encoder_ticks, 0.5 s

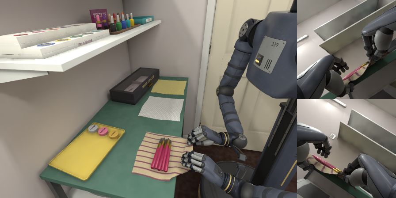R joints 14 3 -90 78 -88 -88 106, 394 90 476, 90 3 -44, 44 1 90, 0, tips 15 41 125, 21 50 126, 4 48 125, -13 47 122, -28 49 110. L joints 15 52 -83 91 -112 -69 154, 422 189 469, 83 -41 -38, -34 16 -93, 42, tips 15 -18 124, 21 -75 125, 4 -75 125, -13 -73 122, -28 -79 110. Torso joints 730. Base. Camera 524 623 1021, 8 -86 -50, -100 -6 -6
2203,2087,1026,2931,1047,1052,3259,0,15,41,125,21,50,126,4,48,125,-13,47,122,-28,49,110,2222,2644,1101,3081,777,1260,3800,42,15,-18,124,21,-75,125,4,-75,125,-13,-73,122,-28,-79,110,730,0,0,2048

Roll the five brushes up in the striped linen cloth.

2203,2087,1026,2931,1047,1052,3259,0,17,63,116,20,38,120,5,42,122,-13,47,121,-27,49,110,2245,2629,1112,3082,793,1294,3793,43,15,-18,124,21,-76,126,4,-76,125,-12,-76,121,-27,-78,110,730,0,0,2048
